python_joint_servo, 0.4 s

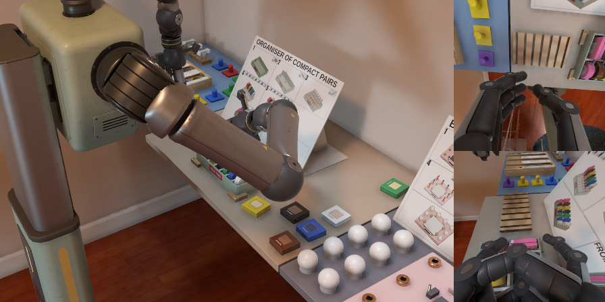R joints 44 30 -65 98 -46 -4 131, 489 96 95, 6 82 -57, 100 -4 6, 60, tips 0 -47 142, 23 -44 48, 0 31 147, -23 -45 45. L joints 116 59 -125 129 -72 2 -113, 405 292 166, 0 0 -100, 1 -100 0, 10, tips 0 15 145, 23 -13 147, 0 -13 147, -23 -13 146. Torso joints 775. Base. Camera -323 -1212 1020, 43 72 -55, 85 -53 -3
right.servo_j([0.770, 0.529, -1.131, 1.705, -0.798, -0.067, 2.288])
right.gripper.move(0.060)
right.move_thumb(0.000, -0.047, 0.142)
right.move_index(0.023, -0.044, 0.048)
right.move_middle(0.000, 0.031, 0.147)
right.move_ring(-0.023, -0.045, 0.045)
left.servo_j([2.029, 1.030, -2.186, 2.252, -1.260, 0.043, -1.977])
left.gripper.move(0.010)
left.move_thumb(0.000, 0.015, 0.145)
left.move_index(0.023, -0.013, 0.147)
left.move_middle(0.000, -0.013, 0.147)
left.move_ring(-0.023, -0.013, 0.146)
torso.move(0.775)
base.move(0.000, 0.000, 0.000)

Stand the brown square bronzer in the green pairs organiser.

right.servo_j([0.936, 0.604, -1.174, 1.725, -0.967, -0.041, 2.146])
right.gripper.move(0.061)
right.move_index(0.023, -0.043, 0.048)
right.move_ring(-0.023, -0.044, 0.044)
left.servo_j([2.031, 1.030, -2.185, 2.253, -1.261, 0.044, -1.976])
left.move_thumb(0.000, 0.014, 0.145)
left.move_ring(-0.023, -0.012, 0.146)
